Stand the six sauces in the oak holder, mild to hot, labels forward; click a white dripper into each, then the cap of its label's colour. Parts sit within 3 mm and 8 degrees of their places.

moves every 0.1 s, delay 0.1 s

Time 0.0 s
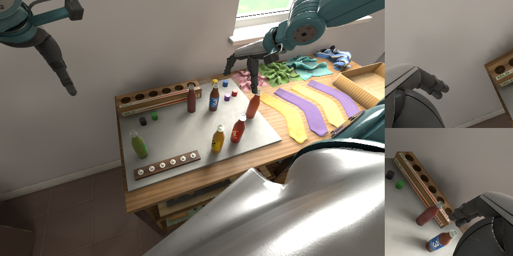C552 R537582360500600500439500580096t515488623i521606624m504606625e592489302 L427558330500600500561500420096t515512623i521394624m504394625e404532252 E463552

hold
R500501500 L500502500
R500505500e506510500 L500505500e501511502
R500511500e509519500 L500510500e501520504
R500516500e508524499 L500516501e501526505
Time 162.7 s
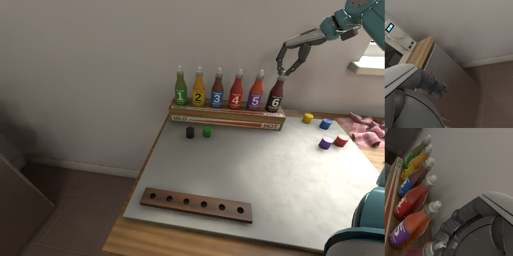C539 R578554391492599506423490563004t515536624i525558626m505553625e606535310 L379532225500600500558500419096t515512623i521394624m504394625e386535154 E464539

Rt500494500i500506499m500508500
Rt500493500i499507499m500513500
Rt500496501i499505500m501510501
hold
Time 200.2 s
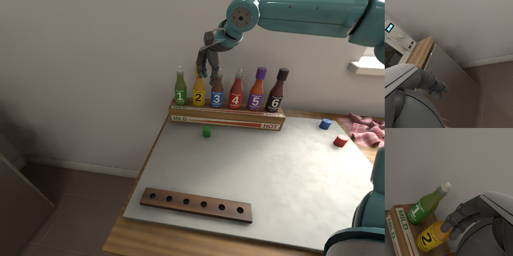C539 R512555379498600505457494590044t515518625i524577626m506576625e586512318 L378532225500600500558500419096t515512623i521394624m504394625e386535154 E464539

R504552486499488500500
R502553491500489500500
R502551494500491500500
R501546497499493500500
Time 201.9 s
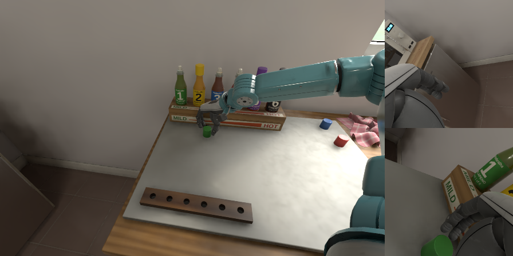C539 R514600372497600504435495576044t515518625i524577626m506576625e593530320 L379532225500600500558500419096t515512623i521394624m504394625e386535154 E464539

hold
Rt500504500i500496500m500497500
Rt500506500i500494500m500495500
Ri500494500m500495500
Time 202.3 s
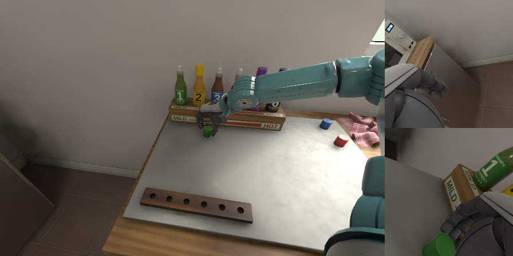C539 R514602372497600504435495576041t515519625i524575626m506575625e592530320 L379532225500600500558500419096t515512623i521394624m504394625e386535154 E464539

Rt500505500i500493500m500495500
Rt500505500i500493500m500495500
Ri500493500m500495500
Rt500500499i500498500m500495500
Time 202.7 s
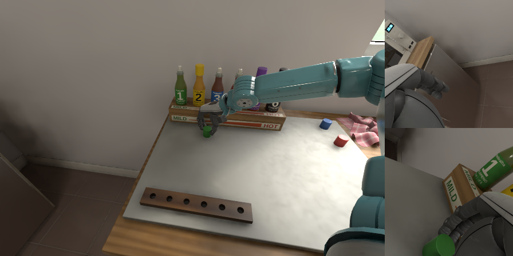C539 R514602372497600504435495576028t515525625i524567626m506569625e593530320 L379532225500600500558500419096t515512623i521394624m504394625e386535154 E464539

Rt500501500i499497500m500499500
Rt501507498i499496498m500499499
Rt501513497i499493498m500497498
Rt501517496i499492498m500495498
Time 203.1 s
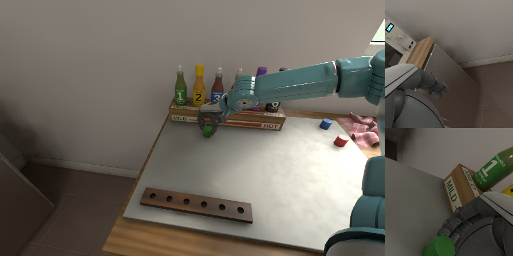C539 R514602372497600504435495576027t515525624i524565626m506567625e593530320 L379532225500600500558500419096t515512623i521394624m504394625e386535154 E464539

Rt501515497
Ri499492498
Rt502513497m500494498
hold
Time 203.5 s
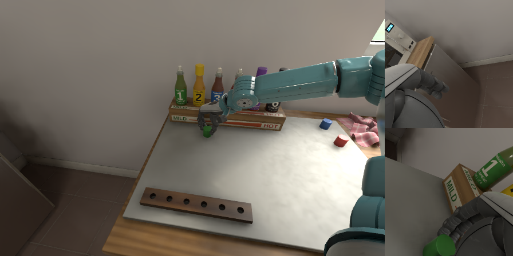C539 R514602372497600504435495576025t514527624i524565626m506567625e593530320 L379532225500600500558500419096t515512623i521394624m504394625e386535154 E464539

hold
R500494500
R499485501
R496472503
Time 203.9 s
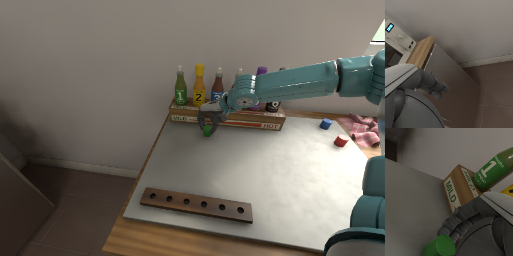C539 R514600372497600504435495576025t514526624i524565626m507567625e593530320 L379532225500600500558500419096t515512623i521394624m504394625e386535154 E464539

R493462505
R489454509500501500500
R486451512
R482450514500502500500
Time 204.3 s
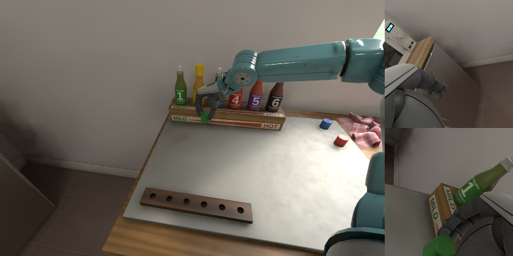C539 R510584375496600504436495576025t514526624i524565626m507567625e591525320 L379532225500600500558500419096t515512623i521394624m504394625e386535154 E464539

R480452516500503500500
R479453518500503500500
R478454519500503500500
R478455522501504500500
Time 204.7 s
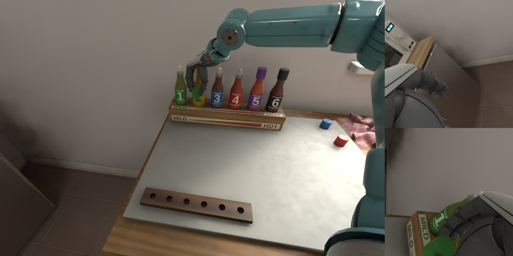C539 R502563381497600504438495579025t514526624i524565626m507567625e582514321 L379532225500600500558500419096t515512623i521394624m504394625e386535154 E464539

R478457526501505500500
R479461530500506500500
R480466533500506500500t503514497m499494498
R483477534501505500500
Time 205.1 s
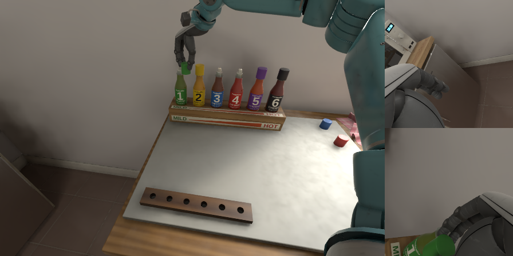C539 R493546392497600504444495583025t515526624i524565626m507567625e565507323 L379532225500600500558500419096t515512623i521394624m504394625e386535154 E464539

R488488531501504500500
R494501522501503500500
R498508512
R500506505501501501500
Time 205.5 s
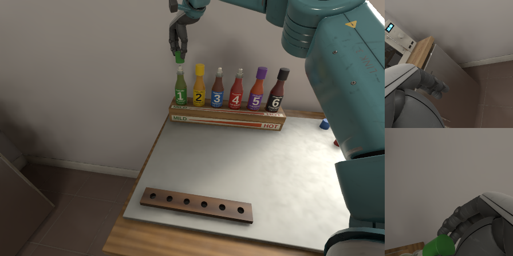C539 R488543403498600504448496585025t515526625i524565626m506566625e548509326 L379532225500600500558500419096t515512623i521394624m504394625e386535154 E464539

hold
hold
hold
R500506500
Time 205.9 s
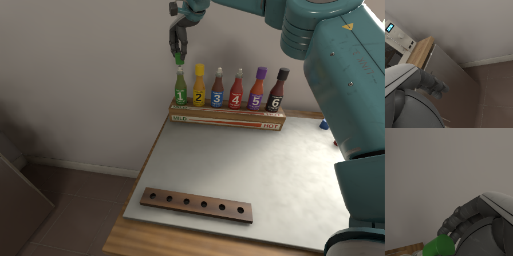C539 R488544404497600504449495586025t515526625i524565626m506566625e548510326 L379532225500600500558500419096t515512623i521394624m504394625e386535154 E464539

R499512499
R499515500
R500514500
R501514500
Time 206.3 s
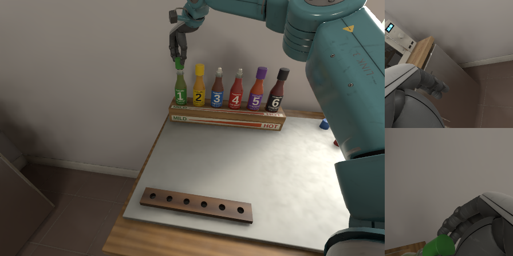C539 R488548404497600505449495586025t515526625i524565626m506566625e549511327 L379532225500600500558500419096t515512623i521394624m504394625e386535154 E464539

R500513500
R500508500
hold
hold
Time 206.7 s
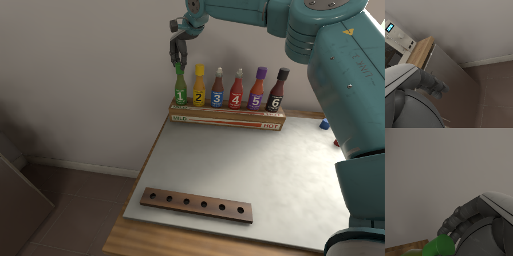C539 R488553404497600505449494586025t515526625i524565626m506566625e551512327 L379532225500600500558500419096t515512623i521394624m504394625e386535154 E464539

hold
R500504500t503524492i498487495m500490496
R500507500t504536484i497480492m500484493
R500511500t505540481i496478491m499482492
R500515501t505540481i496477492m499481492
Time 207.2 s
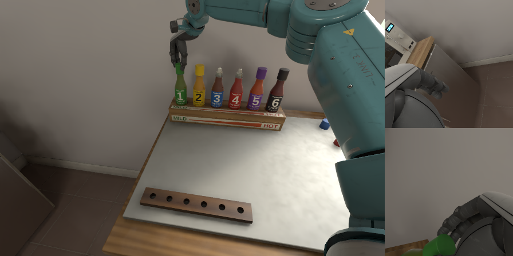C539 R488553404497600505449494586023t515528624i525565625m506566625e551512328 L379532225500600500558500419096t515512623i521394624m504394625e386535155 E464539

R500517501
R500518501
hold
R500516501
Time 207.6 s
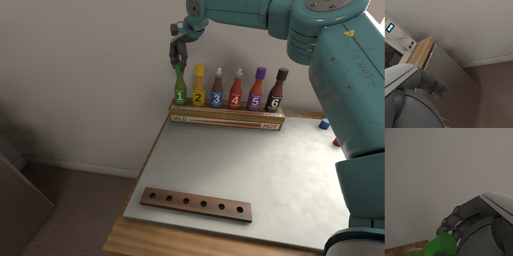C539 R488554404496600506449493586021t515529624i526565626m505566624e551513328 L379532225500600500558500419096t515512623i521394624m504394625e386535155 E464539

R500511501
R500506501
R500505501
hold
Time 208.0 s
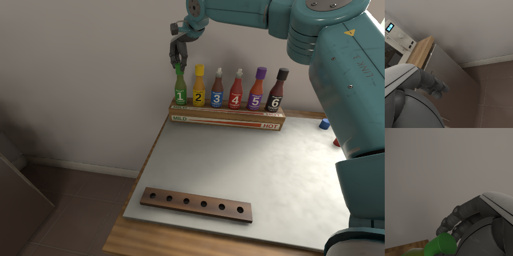C539 R488554404496600505449493586021t515529624i527565626m505566625e551512328 L379532225500600500558500419096t515512623i521394624m504394625e386535155 E464539

hold
R500501501t504533486i494481493m500484493
R500496501t503527490i495484495m500487495
R499494500t503524492i496486496m501489496
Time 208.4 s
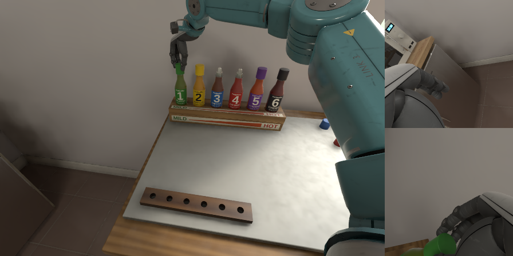C539 R488553404497600505449494586022t514529624i525565626m505566625e551512328 L379532225500600500558500419096t515512623i521394624m504394625e386535154 E464539

R499494500t503517495i498489497m501492497
R500495500t502515496i498490497m501493498
Rt503517495
hold
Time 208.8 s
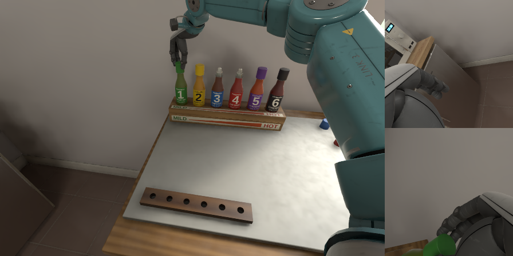C539 R488552404497600504449495586023t514527624i525565626m506566625e550512327 L379532225500600500558500419096t515512623i521394624m504394625e386535154 E464539

Rm500493497
Rt502516495i498491497
R500500499500501500500t502516496
R500504499500504500500t502515496i498492498
R500504500500505500500t501508498i499496499m500497499
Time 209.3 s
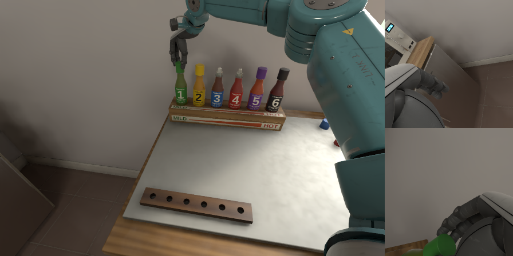C539 R488552404497600504449495586023t514527624i525565626m506566625e550512327 L379532225500600500558500419096t515512623i521394624m504394625e386535154 E464539

R500502500t500501500i500500501m500500501
Rt500499500i500501500m500501500
Rt500499500i500502500m500502500
Rt500498499i500502499m500502499
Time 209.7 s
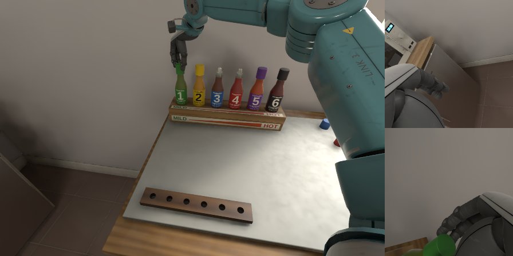C539 R488553404497600505453494588027t514525625i526566626m506568626e550511327 L379532225500600500558500419096t515512623i521394624m504394625e386535154 E464539

Rt500498500i500503500m500503500
Rt501493500i499508500m500507500
Rt501495500i499507500m500505500
Rt501497500i499504499m500503500
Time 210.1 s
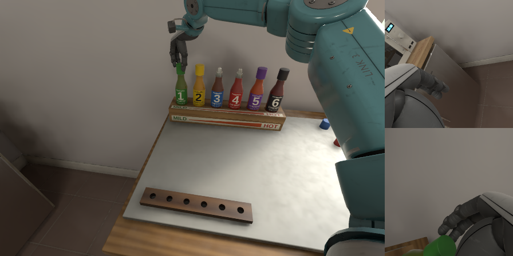C539 R488553404497600505453495588036t514521624i525572626m506573625e550511327 L379532225500600500558500419096t515512623i521394624m504394625e386535154 E464539

hold
R500497500t500498500i499502500m500502500
R500490500
R502480500
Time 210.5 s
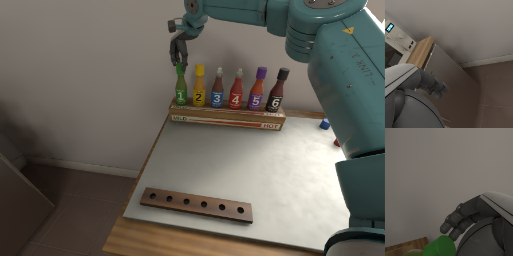C539 R488552404497600505453495588041t515519624i524575625m506575625e550511327 L379532225500600500558500419096t515512623i521394624m504394625e386535154 E464539

R507471501500501500500
R520470501
R537475502500502500500
R550483502500503500500
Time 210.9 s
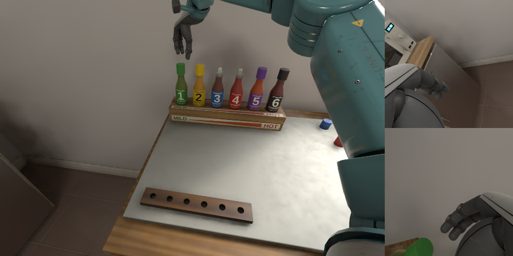C539 R494541404497600505454494589043t515518624i524576626m506576625e550508326 L379532225500600500558500419096t515512623i521394624m504394625e386535154 E464539

R556490500500503500500
R557495498500503500500
R557498496500503500500
R557500495500503499500
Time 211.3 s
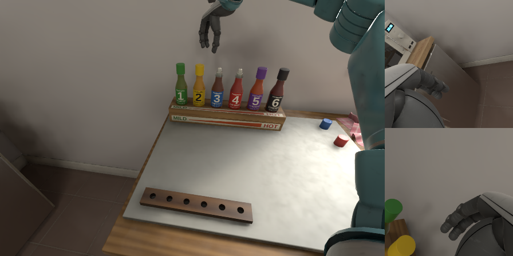C539 R517537404497600505458494591043t515518624i524576626m506576625e567507323 L379532225500600500558500419096t515512623i521394624m504394625e386535154 E464539

R557502494499503499500
R557504493499503500500
R557505492500503500500
R557507491500503499500
